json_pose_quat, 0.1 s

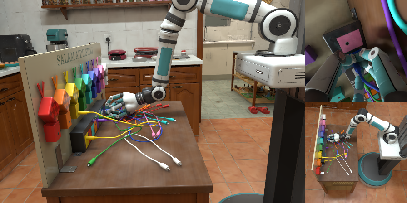R 738 -133 838, 95 1 -32, -11 95 -29, 3, tips 0 -5 143, 9 -4 141, 8 5 141, 3 13 144, -10 -5 140. Base. Camera 515 909 1184, 1 -96 -28, -100 0 -4
{"arm": {"position": [0.738, -0.133, 0.838], "rotation": [0.576, -0.128, 0.803, -0.087], "gripper": 0.003, "thumb": [0.000, -0.005, 0.143], "index": [0.009, -0.004, 0.141], "middle": [0.008, 0.005, 0.141], "ring": [0.003, 0.013, 0.144], "little": [-0.010, -0.005, 0.140]}, "base": [0.000, 0.000, 0.000]}

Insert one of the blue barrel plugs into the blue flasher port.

{"arm": {"position": [0.747, -0.132, 0.840], "rotation": [0.576, -0.129, 0.802, -0.088], "gripper": 0.034, "thumb": [0.000, 0.022, 0.120], "index": [-0.022, 0.007, 0.111], "middle": [-0.014, -0.019, 0.110], "ring": [0.018, -0.025, 0.104], "little": [0.018, 0.007, 0.113]}}
